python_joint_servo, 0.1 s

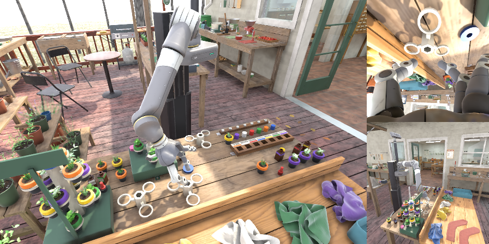R joints 38 77 -24 72 50 68 112, 541 -414 906, 36 34 -87, -67 74 1, 50, tips 0 -38 176, 30 122 159, 0 36 178, -30 125 157. Torso joints 995. Base. Camera 965 -742 1520, -66 51 -55, 62 78 -2
arm.servo_j([0.671, 1.340, -0.413, 1.262, 0.881, 1.195, 1.962])
arm.gripper.move(0.050)
arm.move_thumb(0.000, -0.038, 0.176)
arm.move_index(0.030, 0.122, 0.159)
arm.move_middle(0.000, 0.036, 0.178)
arm.move_ring(-0.030, 0.125, 0.157)
torso.move(0.995)
base.move(0.000, 0.000, 0.000)

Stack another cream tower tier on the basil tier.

arm.servo_j([0.677, 1.353, -0.403, 1.265, 0.912, 1.169, 1.955])
arm.gripper.move(0.051)
arm.move_index(0.030, 0.126, 0.156)
arm.move_middle(0.000, 0.036, 0.177)
